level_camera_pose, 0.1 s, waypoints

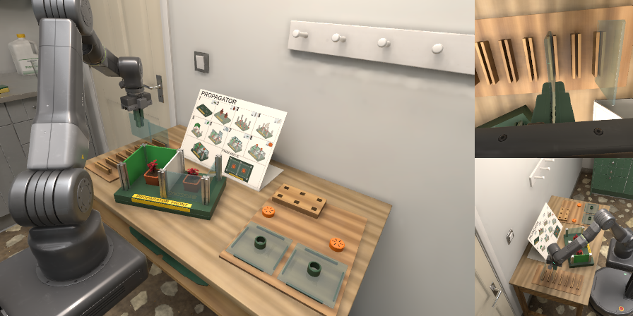R -382 452 1046, 0 100 0, 58 0 81, 3. Base. Camera 600, 2 50 87, 100 -4 0
R405613512500600500558500581003 B500500500

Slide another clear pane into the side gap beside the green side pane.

R406610511500600500558500581000
